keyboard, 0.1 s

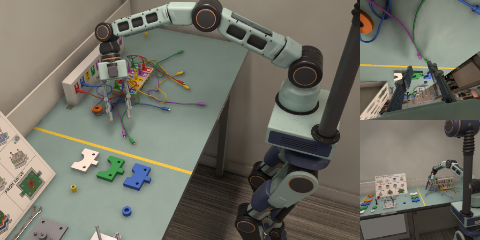R -215 919 1032, 13 80 -58, 98 -2 19, 48. Base. Camera 1928, 0 68 74, 100 0 0

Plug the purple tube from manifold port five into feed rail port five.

> d1 f7 s1
